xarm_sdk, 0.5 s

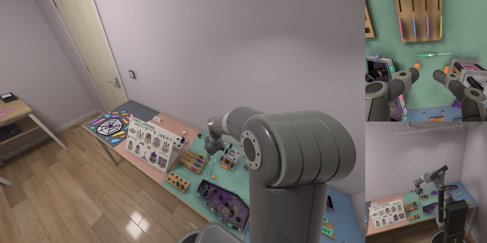R 472 292 194, 7 -1 -100, 99 -10 7, 24, tips 0 -25 176, 30 124 157, 0 23 178, -30 125 157. Base. Head 33 42. Camera 10 203 868, 62 41 -66, 55 -83 0
arm.set_servo_cartesian([471.7, 292.4, 193.5, 175.9, 0.2, 84.3])
arm.set_gripper_position(132)
arm.move_thumb(0.0, -24.5, 175.6)
arm.move_index(30.3, 124.2, 157.0)
arm.move_middle(0.0, 22.5, 178.0)
arm.move_ring(-30.3, 124.5, 156.9)
base.move(0.0, 0.0, 0.0)
head.move(33.4, 41.6)

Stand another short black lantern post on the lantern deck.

arm.set_servo_cartesian([345.2, 361.0, 163.2, 176.6, 0.0, 87.8])
arm.set_gripper_position(135)
arm.move_thumb(0.0, -24.7, 175.5)
arm.move_index(30.3, 123.8, 157.4)
arm.move_middle(0.0, 23.1, 177.4)
arm.move_ring(-30.3, 123.6, 157.1)
